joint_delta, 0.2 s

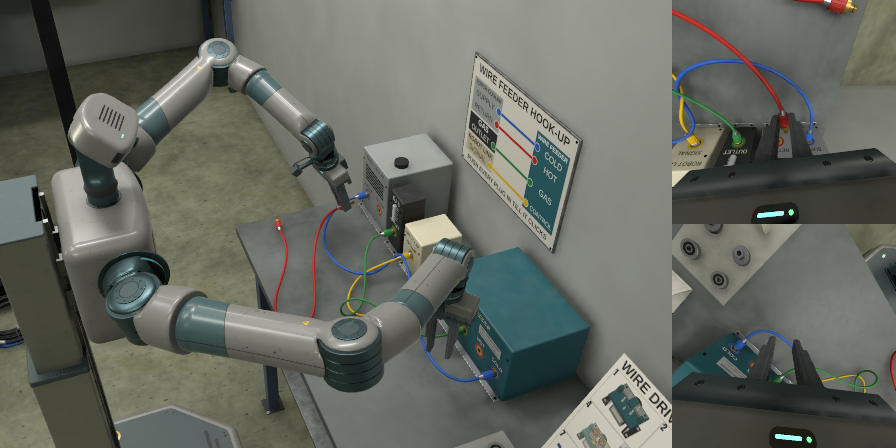R joints 106 49 -109 88 100 -83 -3, 659 -363 139, 0 0 -100, -66 76 0, 32. L joints 109 38 -119 106 -100 65 -101, 674 228 104, 32 6 -95, -16 99 1, 17. Torso joints 666. Base. Camera 51 -1278 1364, 29 72 -63, 93 -37 0

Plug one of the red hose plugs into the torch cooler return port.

R501500500500500500500500 L456483504430495443373483 B500500500
